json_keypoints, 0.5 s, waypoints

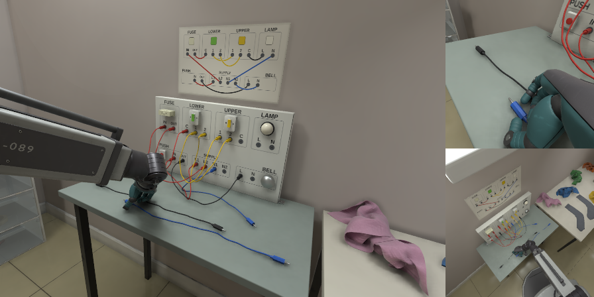R 477 189 780, -40 25 -88, 65 75 -8, 11, tips 17 26 104, 18 69 105, 6 36 87, -8 31 78, -18 32 70. Base. Camera 239 -446 1191, 70 65 -29, 70 -71 8
{"arm": {"points": [525.2, 158.7, 885.8, 467.0, 177.0, 781.4, 487.1, 200.3, 778.8], "thumb": [17.5, 26.4, 103.9], "index": [17.7, 68.5, 105.4], "middle": [6.3, 36.2, 86.8], "ring": [-8.4, 31.1, 78.3], "little": [-18.1, 32.3, 70.1]}, "base": [0.0, 0.0, 0.000]}

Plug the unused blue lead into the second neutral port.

{"arm": {"points": [524.1, 158.7, 877.2, 468.4, 179.8, 772.4, 483.7, 197.4, 770.4], "thumb": [17.5, 31.4, 103.9], "index": [18.1, 63.7, 105.2], "middle": [6.2, 35.5, 86.5], "ring": [-8.4, 31.0, 77.7], "little": [-17.8, 32.9, 71.1]}, "base": [0.1, 0.3, 0.000]}
